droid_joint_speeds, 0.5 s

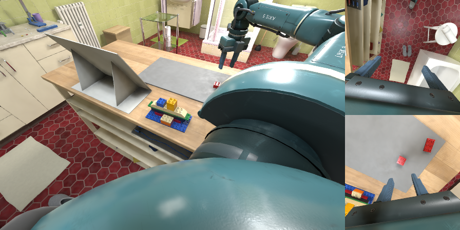R joints 57 104 -59 82 -81 90 13, 279 -655 149, 0 1 -100, -55 -84 -1, 48. L joints 113 16 -98 31 -77 108 -150, 611 239 317, 0 0 -100, -25 97 0, 110. Torso joints 398. Base. Head -48 49. Camera 81 -58 462, 44 -48 -76, -74 -67 0

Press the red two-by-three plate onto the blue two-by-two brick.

[-0.12, -0.41, 0.04, -1.13, -0.15, -0.07, -0.18, 0.57, 0.00, 0.00, 0.00, 0.00, 0.00, 0.00, 0.00, 0.00, 0.000, 0.000, 0.000, 0.000, 0.00, 0.00]
